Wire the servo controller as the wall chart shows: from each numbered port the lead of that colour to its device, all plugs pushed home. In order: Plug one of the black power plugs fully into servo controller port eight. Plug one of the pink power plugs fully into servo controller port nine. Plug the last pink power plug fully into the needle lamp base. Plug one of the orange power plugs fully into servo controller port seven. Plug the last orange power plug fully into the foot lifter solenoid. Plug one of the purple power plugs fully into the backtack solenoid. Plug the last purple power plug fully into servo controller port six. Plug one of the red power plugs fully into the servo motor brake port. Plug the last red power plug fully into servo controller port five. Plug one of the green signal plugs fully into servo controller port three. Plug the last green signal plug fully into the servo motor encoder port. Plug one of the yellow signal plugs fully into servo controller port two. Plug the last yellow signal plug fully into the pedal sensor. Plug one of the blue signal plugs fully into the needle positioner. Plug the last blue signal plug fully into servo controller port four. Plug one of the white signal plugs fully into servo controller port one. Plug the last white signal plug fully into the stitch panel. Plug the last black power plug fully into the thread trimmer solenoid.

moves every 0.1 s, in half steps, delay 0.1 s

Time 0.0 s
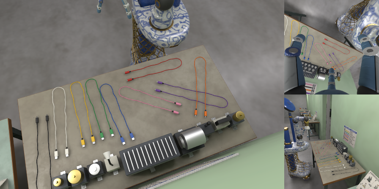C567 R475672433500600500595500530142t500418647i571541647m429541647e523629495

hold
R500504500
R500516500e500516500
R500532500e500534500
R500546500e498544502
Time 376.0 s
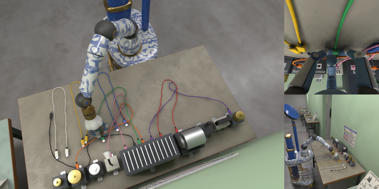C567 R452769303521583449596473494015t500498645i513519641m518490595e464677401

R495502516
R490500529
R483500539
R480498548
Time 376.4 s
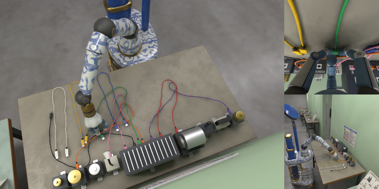C567 R450769307521583449596473495015t500498646i514519641m518490595e463675404

R478494552
R482486548e502478530
R483480539
R492486523
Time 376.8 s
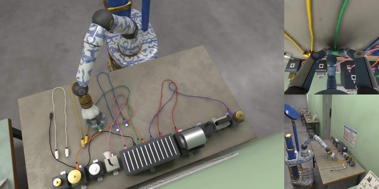C567 R446767317521583449596473494015t500497646i514519642m518490595e462670410

hold
hold
hold
R498488502
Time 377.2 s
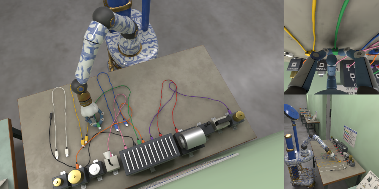C567 R445766319521583449596473494015t500497646i514519642m518490595e462669413

R497476508
R492468523
R488462531
R492442525
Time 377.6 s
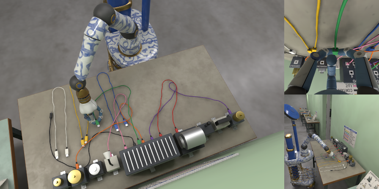C567 R444761322521583449596473494015t500497646i514519642m518490595e463667415

R503424510500500500500
R527418506500502500500
R549424510500504500500
R574450521500504500500
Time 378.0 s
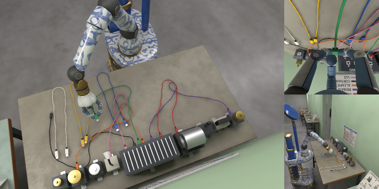C567 R447745325520583448596473493015t500497646i514519642m518490595e468661423

R590474527
R599488533500502498500
R597492535
R597494537
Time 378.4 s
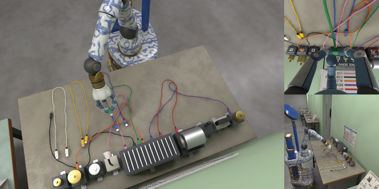C567 R466740331519583447596473491015t500497646i514518642m518490595e477656434

R599494537500500500500
R599496537
R599496535
R597498535
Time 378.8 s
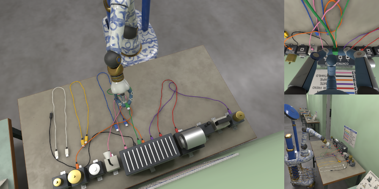C567 R487739339518583447596473491015t500497646i514518642m518490595e484653445

R599500535
R599500533
R601500531
R601502531
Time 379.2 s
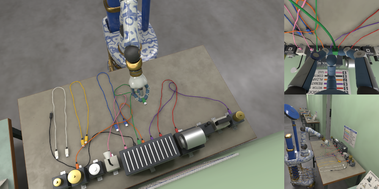C567 R508739346518583447596473491015t500497646i514518642m518490595e487652453

R600504527500500498500
R602506522
R604506518
R603506506500502498500
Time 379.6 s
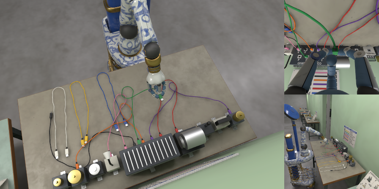C567 R530740352518583447596473491015t500497646i514518642m518490595e489652453

R602510494
R596512473500504498500
R584512450498506498500
R561510425498508500500
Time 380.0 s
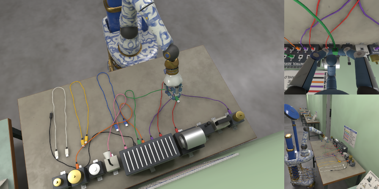C567 R551742349518583447595473489015t500497646i514518642m518490595e492654441

R536510413498508500500
R515506431
R501502458498502498500
R497500482
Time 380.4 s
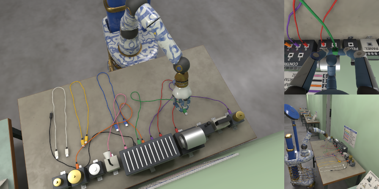C567 R558744334515583446595473485015t500497646i514518642m518490595e497660424

hold
hold
R498498500
hold
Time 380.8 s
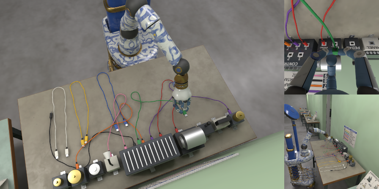C567 R558744333515582445595472485015t500497646i514518642m518490595e498660423

hold
hold
R503522492502504500500
R507544481504506500500
R510562473504506502500
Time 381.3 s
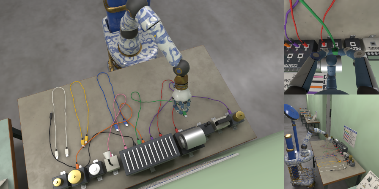C567 R558745332515582445595472484015t500497646i514518642m518490595e498661421

R510564473504506502500
R512556471
R512542469
R508524473
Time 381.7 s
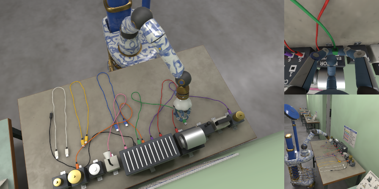C567 R561759325512584448594474479015t500497646i514518642m518490595e503667412

R506508477
R505502484
R503500492
hold
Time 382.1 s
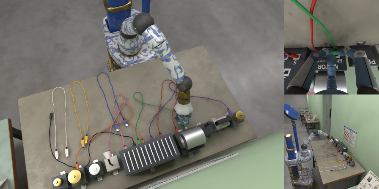C567 R562762321512584448594474479015t500497646i514518642m518490595e505671407

R500498500
R500500500500502500500
hold
hold
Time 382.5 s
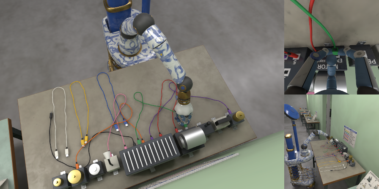C567 R562762321511584447594474478015t500497646i514518642m518490595e506671407

hold
R500500500
R502500498
R504500494
R505500490
R505500488
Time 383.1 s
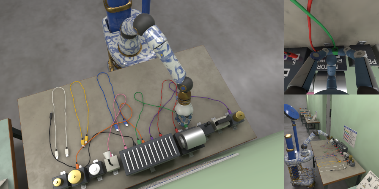C567 R563762320511584447594474478015t500497646i514518642m518490595e506672407

R505498490
R505500488
R507500485
R505500488
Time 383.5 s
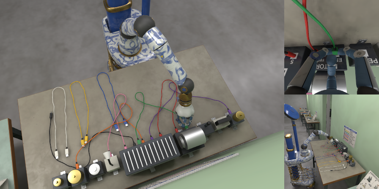C567 R563762319511584448594474478015t500496646i515517642m518490595e507673405

hold
hold
hold
Rt500479507i511507499
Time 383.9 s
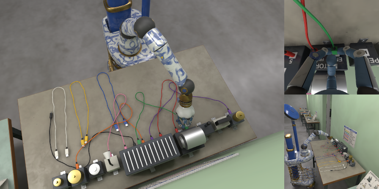C567 R564761317511584448594474478016t500495647i516515642m518490595e507674405

Rt500477504i516507500
Rt500480501i520508502
Rt500480499i509502504
Rt500497498i498496504
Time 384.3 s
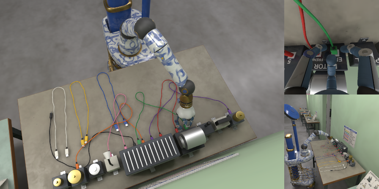C567 R564762316511584447594474478038t500475650i529520642m518490595e507674404

Rt500507496i492494503
Rt500511496i493495502
Rt500509496i496497501
Rt500507496
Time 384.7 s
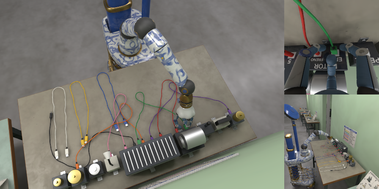C567 R564762317511584447594474478035t500476646i527516646m518490595e507674404

Rt500506496i499499500
hold
hold
R497500508500492498500
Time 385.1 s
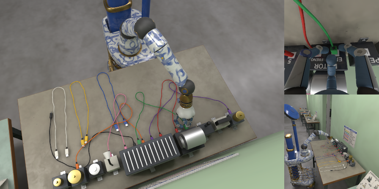C567 R564762317511584447594474478028t500484642i525515647m518490595e507674404

R495502518500484498500t500499500
R496500522500484498500
R497500518500488500500
R499500510
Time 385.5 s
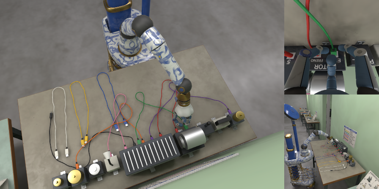C567 R564762320517584448595473486028t500483641i525515647m518490595e504672406

R498500504
hold
R500500500
Rt500511500i492495500
Rt500513500i483490497
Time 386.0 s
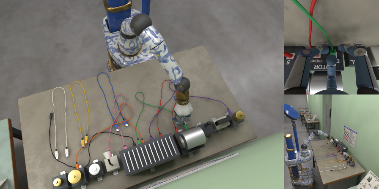C567 R563762321518584449596473489028t500483642i525515647m518490595e503671406

Rt500510500i483490496
Rt500505500i482489494
Rt500508495i482489492
Rt500510492i482489491
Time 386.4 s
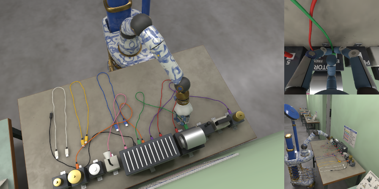C567 R563762321518584449596473489012t500493643i513508646m518490595e503671406

hold
Rt500510492
Rt500511491
R502498496498500498500t500513490
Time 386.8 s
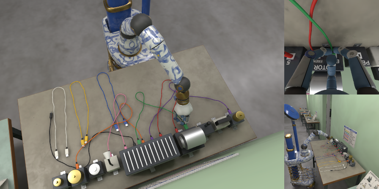C567 R563762321518584449596473489011t500493642i511507647m518490595e503671406

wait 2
R502500496
hold
R506500494
R508498493
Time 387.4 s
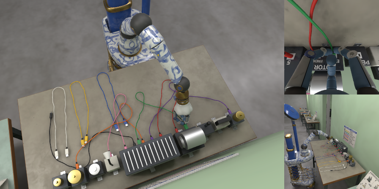C567 R563762322518584449595472489010t500494640i510507647m518490595e503671407

R509498489
R511500485t500505500
R511500481t500509497
R509500483500498500500t500514493
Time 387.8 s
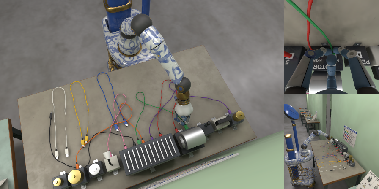C567 R564762321518584449596473489011t500492642i510506647m518490595e503672406

R507498485t500519487
R507500483t500520486
Rt500521486
hold
hold
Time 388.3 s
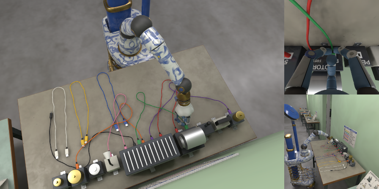C567 R564762320518585450596473489011t500492643i510507647m518490595e503673405

Rt500482500i513507499
Rt500481500i512506498
Rt500481500i511507498
Rt500489498i513509498
Rt500501499i511507501
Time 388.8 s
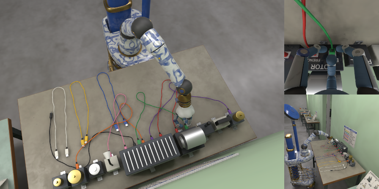C567 R566762318518584449596473489030t500475643i521512645m518490595e504673404

Rt500506500i506504502
Rt500507500
Rt500504500
Rt500502500i499499501
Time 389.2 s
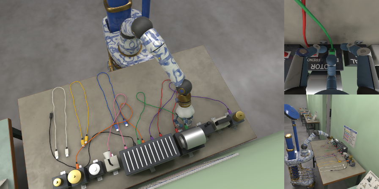C567 R565762318518584449596473489036t500477642i530518646m518490595e504673404

hold
Rt500501500
hold
R500498502
R498492504
R497480510
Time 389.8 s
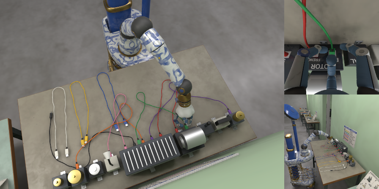C567 R565762319518584449596473489034t500480641i529517647m518490595e504673404

R494466521
R490452533
R484446547
R478450558
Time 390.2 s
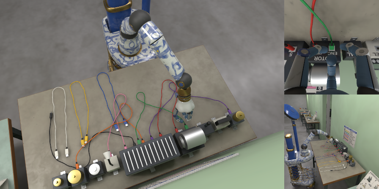C567 R564754324519584448596472490034t500480642i529517647m518490595e501669409

R478460560
R482472554
R487486537
R494496521
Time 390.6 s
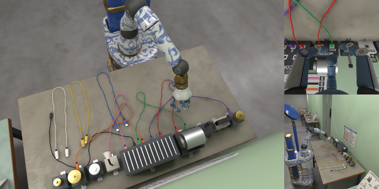C567 R559746336519583448596472490034t500480642i529517647m518490595e497661421

R497500508
hold
hold
hold
R481492507500502500500t500500492i489494486m478513530
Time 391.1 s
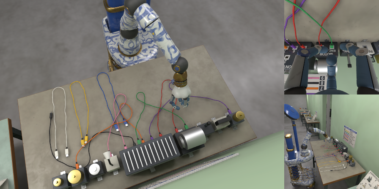C567 R559746337518584449596473490034t500480642i529517647m518490595e496660424

R457484515t500497491i491495486m466519535
R429482511500502500500i494497489
R406490501500504500500m478513513
R397496490500506500500
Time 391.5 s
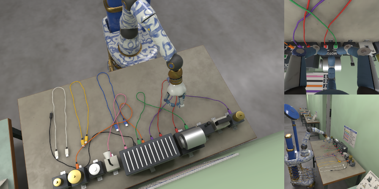C567 R550743339518584448595472489021t500478633i520511634m491505627e492657430

R394500484500506502500
R396504480502506502500
R396508480e470498506
R396508478500504500500e468500500
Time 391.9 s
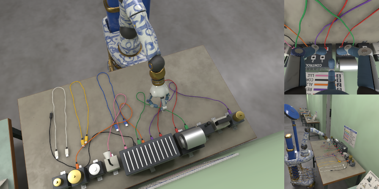C567 R531743337516584447595472485030t500477633i520512633m481511632e487655436

R396508476500506500500
R398510476500506500500
R398512474500506502500
R400512473500506502500
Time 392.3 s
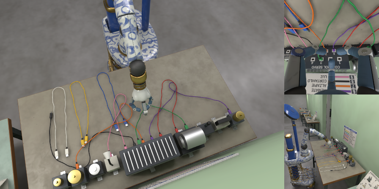C567 R506745331515584447594472481030t500477633i520512633m481511632e480655435

R400514473500506502500
R400514471500506500500
R400516471500506500500
R399516469498506500500
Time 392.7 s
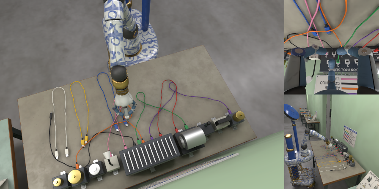C567 R487748326512584447594473478030t500477633i520512633m481511632e471658431

R401516469498506502500
R401518469498506502500
R401520467500506500500
R401522467500506500500
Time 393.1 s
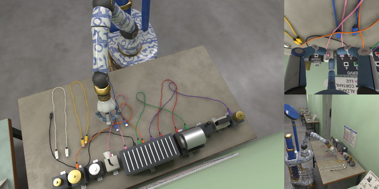C567 R466751319510584446593473475030t500477633i520512633m481511632e461662425

R403526465
R409530465498506500500
R415534464
R438532471498504502500
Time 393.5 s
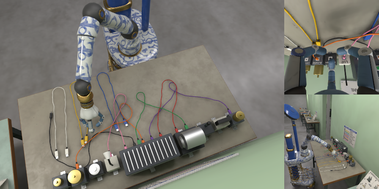C567 R442757311508584446592472471030t500477633i520512633m481511632e449671418

R464526479
R487514489
hold
hold
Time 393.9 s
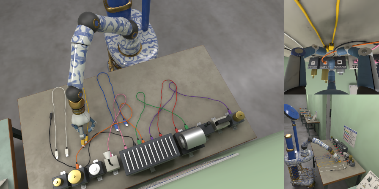C567 R433763306507583445591473470030t500477633i520512633m481511632e444678413

R502500500
hold
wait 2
R502500500
hold
